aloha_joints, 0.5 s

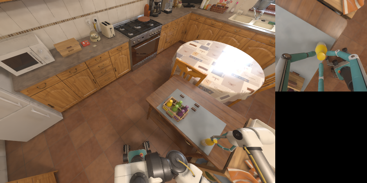R joints 75 142 -63 130 111 -90 -133, 125 -618 187, 0 0 -100, -56 83 0, 38, tips 0 -25 199, 22 13 200, -22 13 200. Torso joints 269. Base. Camera 135 -19 980, 54 -6 -84, -13 -99 -1
[1.316, 2.484, -1.108, 2.261, 1.929, -1.563, -2.320, 0.22, 0.000, -0.025, 0.199, 0.022, 0.013, 0.200, -0.022, 0.013, 0.200, 0.269, 0.000, 0.000, 0.000]

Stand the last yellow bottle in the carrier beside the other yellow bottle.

[1.325, 2.481, -1.185, 2.286, 1.874, -1.509, -2.313, 0.16, 0.000, -0.018, 0.198, 0.013, 0.008, 0.197, -0.014, 0.008, 0.197, 0.269, 0.000, 0.000, 0.000]
